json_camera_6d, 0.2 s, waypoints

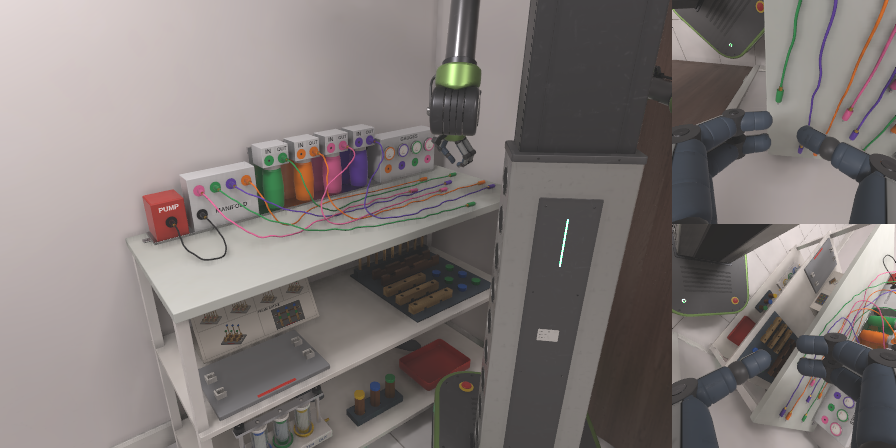R 646 -164 1273, -61 73 31, -79 -58 -21, 22, tips 0 -20 129, 12 19 131, -12 19 130. L 381 -187 1485, 28 82 49, -54 -29 79, 21, tips 0 20 130, 12 -18 131, -12 -18 131. Base. Camera 591, -4 -92 -40
{"right": {"position": [0.646, -0.164, 1.273], "rotation": [-0.028, 0.375, -0.927, -0.790, -0.577, -0.209], "gripper": 0.022, "thumb": [0.000, -0.020, 0.129], "index": [0.012, 0.019, 0.131], "middle": [-0.012, 0.019, 0.130]}, "left": {"position": [0.381, -0.187, 1.485], "rotation": [-0.795, 0.487, -0.360, -0.536, -0.289, 0.793], "gripper": 0.021, "thumb": [0.000, 0.020, 0.130], "index": [0.012, -0.018, 0.131], "middle": [-0.012, -0.018, 0.131]}, "base": [0.000, 0.000, 0.000]}

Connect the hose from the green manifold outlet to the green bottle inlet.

{"right": {"position": [0.646, -0.164, 1.273], "rotation": [-0.028, 0.375, -0.926, -0.791, -0.575, -0.209], "gripper": 0.022, "thumb": [0.000, -0.020, 0.129], "index": [0.012, 0.019, 0.131], "middle": [-0.012, 0.019, 0.131]}, "left": {"position": [0.381, -0.187, 1.485], "rotation": [-0.795, 0.490, -0.359, -0.536, -0.289, 0.793], "gripper": 0.021, "thumb": [0.000, 0.020, 0.130], "index": [0.012, -0.018, 0.131], "middle": [-0.012, -0.018, 0.131]}, "base": [0.008, -0.015, -0.067]}
